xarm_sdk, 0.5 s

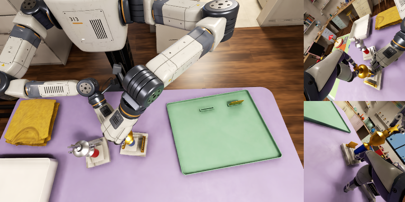R 504 96 40, 27 4 -96, 72 65 23, 96, tips 15 -12 123, 21 105 124, 4 106 125, -13 107 122, -28 104 102. L 573 160 222, 0 0 -100, -58 82 0, 3, tips 16 -35 123, 15 -61 125, 7 -44 68, -9 -40 60, -21 -39 55. Base. Camera 702 288 700, -44 -5 -89, 0 100 -6
right.set_servo_cartesian([504.5, 95.9, 40.1, 166.4, 8.3, 129.9])
right.set_gripper_position(850)
right.move_thumb(15.0, -12.1, 123.0)
right.move_index(21.3, 104.7, 124.5)
right.move_middle(4.3, 106.4, 125.3)
right.move_ring(-12.5, 106.7, 121.6)
right.move_little(-28.1, 104.4, 102.2)
left.set_servo_cartesian([572.5, 159.6, 222.0, 179.9, 0.3, -144.7])
left.set_gripper_position(27)
left.move_thumb(15.6, -34.5, 123.3)
left.move_index(15.5, -61.1, 124.9)
left.move_middle(6.8, -44.0, 68.5)
left.move_ring(-9.5, -39.8, 60.4)
left.move_little(-20.6, -39.2, 54.9)
base.move(0.0, 0.0, 0.0)

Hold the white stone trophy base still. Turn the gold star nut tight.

right.set_servo_cartesian([504.1, 95.1, 33.4, 168.1, 8.2, 130.1])
right.move_thumb(14.9, -12.0, 123.1)
right.move_index(21.2, 105.3, 124.6)
right.move_middle(5.3, 101.9, 126.4)
left.set_servo_cartesian([573.9, 160.4, 221.4, 179.9, -0.1, -204.5])
left.set_gripper_position(4)
left.move_thumb(14.9, -35.8, 122.9)
left.move_index(16.5, -57.1, 123.9)
left.move_middle(6.8, -44.0, 66.2)
left.move_ring(-10.4, -41.3, 59.1)
left.move_little(-20.7, -39.9, 54.4)
